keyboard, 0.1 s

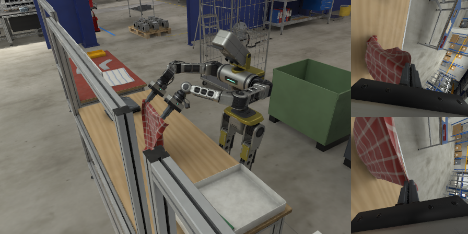R -223 786 1537, -67 65 -35, -58 -76 -31, 2. L -115 787 1333, -67 65 -35, -58 -76 -30, 3. Base. Camera 1977, -3 51 86, 100 6 0

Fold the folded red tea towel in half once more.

R> d5 f6 w2 L> d6 f5 w2 l1 z3
